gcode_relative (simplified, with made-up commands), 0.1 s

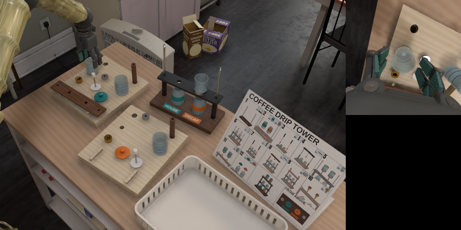R 911 -33 971, 0 0 -100, -24 -97 0, 77. Base. Camera -210 -840 2089, 63 22 -75, 35 -94 2

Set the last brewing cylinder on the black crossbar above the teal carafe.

G91 G1 X0.9 Y0.5 Z-6.0
